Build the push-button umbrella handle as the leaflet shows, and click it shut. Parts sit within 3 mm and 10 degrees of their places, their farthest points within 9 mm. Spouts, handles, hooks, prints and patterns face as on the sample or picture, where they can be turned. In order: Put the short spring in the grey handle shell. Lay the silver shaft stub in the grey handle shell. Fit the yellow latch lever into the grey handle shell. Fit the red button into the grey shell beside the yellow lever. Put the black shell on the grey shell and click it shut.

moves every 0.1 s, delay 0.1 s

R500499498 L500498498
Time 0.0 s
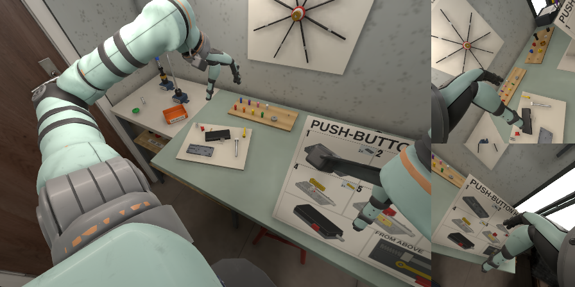C549 R544568276500600500577500563081t513490603i518589604m503590605e587507221 L492570356500600500422500437081t513510603i518411604m503411605e406553330

Lm500501500
Li498500500m500516499
Li496500500m500537488
Li496500500m501547468
Li497500500m502536463
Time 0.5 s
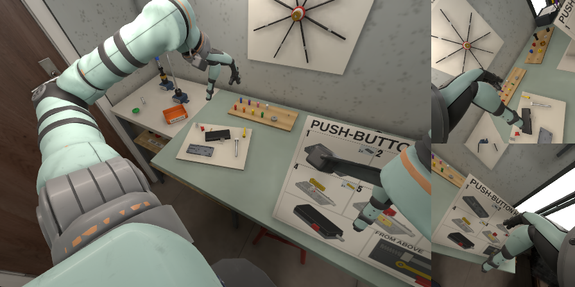C549 R544568276500600500577500563081t513490603i518589604m503590605e587507221 L493570356500600500422500437069t513510603i515411604m504447593e406553330

Lm501517472
hold
Lm500502494
Lm500500496
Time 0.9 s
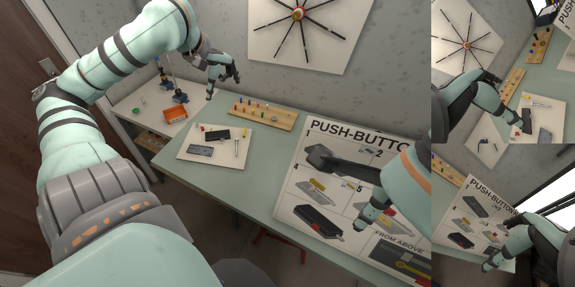C549 R544568276500600500577500563081t513490603i518589604m503590605e587507221 L493570356500600500422500437061t513511603i513411604m505464565e406553330

L497501502500499500500t500494501i500505501
L494504506500497500500t500489501i500511501
L487510513500494500500t500488501i500512501
L479518523501491500500t500487500i500513500
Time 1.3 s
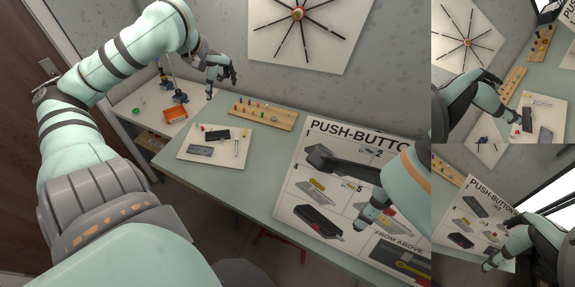C549 R544568276500600500577500563081t513490603i518589604m503590605e587507222 L491572359500600500424500435049t513503604i513419605m505463563e406554329

L474526530501487500500t500488500i500513500
L471533534500484500500t500492500i500507500
L469537536500482500500t501484499i501515499m500500499
L469538536501481501500t500498500i500502500m501500500e498527490
